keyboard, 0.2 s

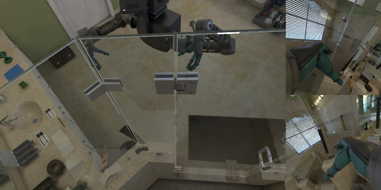R -397 1016 828, 76 55 -34, -34 -10 -93, 96, tips 15 -12 123, 21 106 124, 4 106 125, -13 107 122. L 105 931 707, -75 56 -36, -33 16 93, 96, tips 15 12 123, 21 -106 124, 4 -106 125, -13 -107 122. Base. Camera 2668, -12 87 47, 99 14 0

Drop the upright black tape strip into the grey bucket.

B 1 9 5.9
